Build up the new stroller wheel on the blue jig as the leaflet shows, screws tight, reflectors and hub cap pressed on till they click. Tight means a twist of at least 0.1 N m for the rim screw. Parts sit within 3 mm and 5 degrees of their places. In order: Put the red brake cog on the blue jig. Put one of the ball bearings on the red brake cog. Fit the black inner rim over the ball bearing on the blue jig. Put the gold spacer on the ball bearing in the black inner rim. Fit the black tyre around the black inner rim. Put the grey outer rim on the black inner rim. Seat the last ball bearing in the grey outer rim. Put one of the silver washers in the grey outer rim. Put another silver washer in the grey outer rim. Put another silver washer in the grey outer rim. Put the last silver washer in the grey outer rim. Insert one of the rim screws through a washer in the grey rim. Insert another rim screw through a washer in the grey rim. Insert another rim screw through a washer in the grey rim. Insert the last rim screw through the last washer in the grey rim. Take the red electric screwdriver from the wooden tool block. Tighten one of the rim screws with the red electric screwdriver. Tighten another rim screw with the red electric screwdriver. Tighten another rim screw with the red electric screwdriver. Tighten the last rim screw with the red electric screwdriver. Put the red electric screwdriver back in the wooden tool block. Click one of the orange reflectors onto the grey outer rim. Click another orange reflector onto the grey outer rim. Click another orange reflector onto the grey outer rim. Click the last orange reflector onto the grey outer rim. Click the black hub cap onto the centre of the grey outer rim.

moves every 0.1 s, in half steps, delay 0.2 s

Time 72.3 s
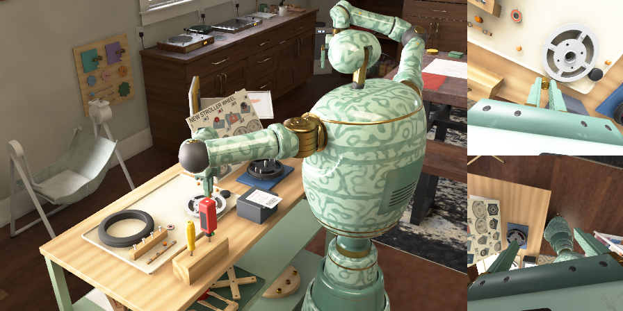C528 R601648719500600500598500478110e668615702 L476729622499600499542501591016e466652551

L565504587502514499500
L567504587502512499500
L568504589502512499500
L567504587502512499500
L567504587502512499500
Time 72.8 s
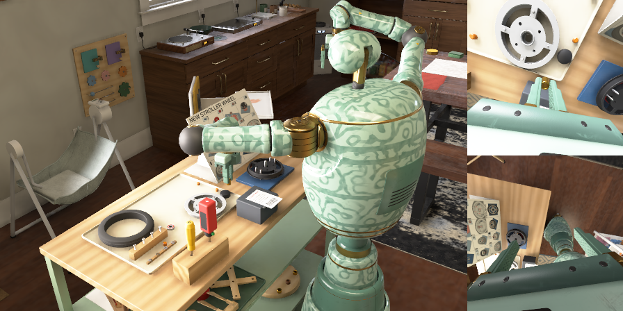C528 R601648719500600500598500478110e668615702 L494730646500600499553501585016e465653579

L565504586502512499500
L565504586502512499500
L565504587501514502500
L565502587501514502500
L567502587502512499500
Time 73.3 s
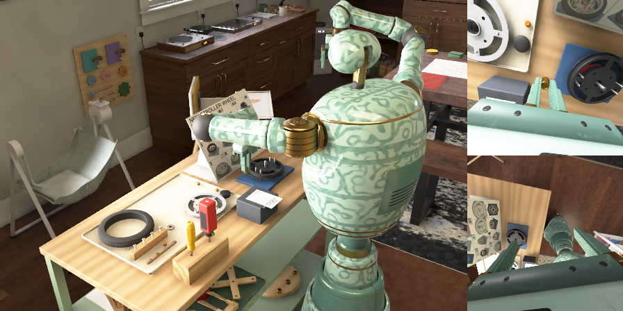C528 R601648719500600500598500478110e668615702 L509732667500600499561501579016e475656606

L565504587502512499500
L562504585503512501500
L554502571503510501500
L539502551502508499500
L519500529
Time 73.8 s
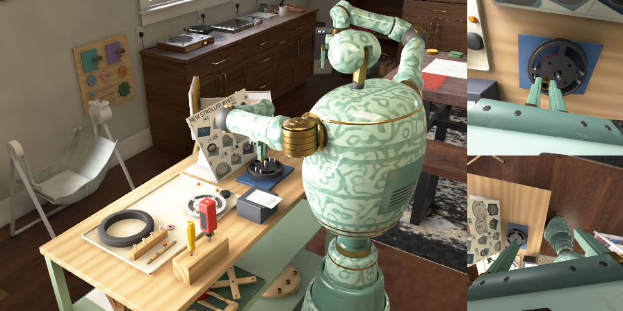C528 R601648719500600500598500478110e668615702 L526733689500600499569501572016e493659627

L504500509
hold
hold
hold
hold
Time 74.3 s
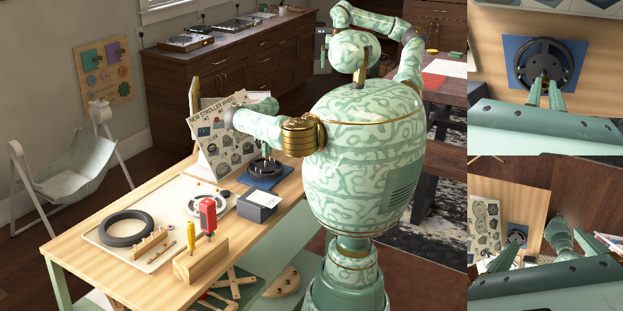C528 R601648719500600500598500478110e668615702 L529733693500600500571500571016e497660630

hold
L497500499
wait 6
L499500498
L495502498
L495506498
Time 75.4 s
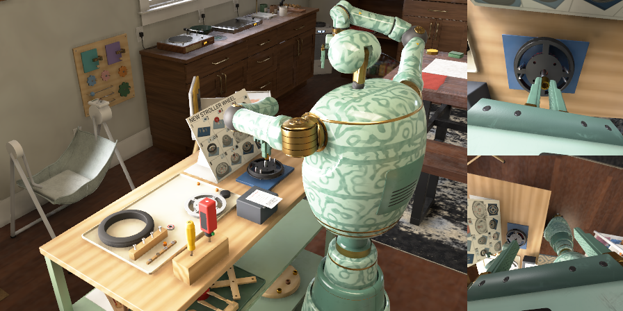C528 R601648719500600500598500478110e668615702 L528733693500600500571500571016e497660630

L495510498
L497510499501500502500
L500510500
L502510499
L499512498
